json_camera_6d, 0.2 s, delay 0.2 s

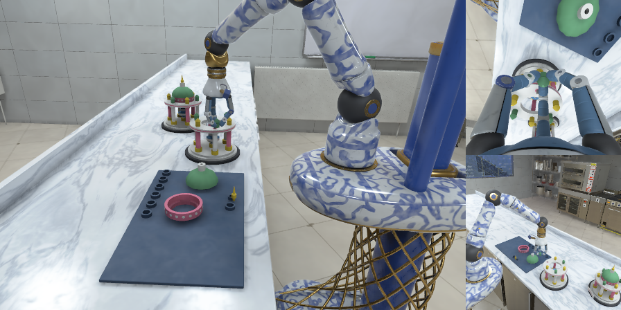R -53 -110 1056, -2 91 41, -99 -7 13, 13, tips 0 -15 146, 12 7 146, -13 7 146. Base. Camera 509, 2 -91 -41
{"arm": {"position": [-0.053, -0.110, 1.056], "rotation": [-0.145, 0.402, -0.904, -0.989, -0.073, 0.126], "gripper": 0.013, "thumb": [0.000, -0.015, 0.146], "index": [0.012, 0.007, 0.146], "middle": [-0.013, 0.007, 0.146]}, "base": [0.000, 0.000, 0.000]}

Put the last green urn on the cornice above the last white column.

{"arm": {"position": [-0.064, -0.136, 1.115], "rotation": [-0.146, 0.407, -0.902, -0.989, -0.076, 0.126], "gripper": 0.000, "thumb": [0.000, -0.011, 0.145], "index": [0.007, 0.005, 0.144], "middle": [-0.008, 0.005, 0.144]}, "base": [0.000, 0.000, 0.000]}
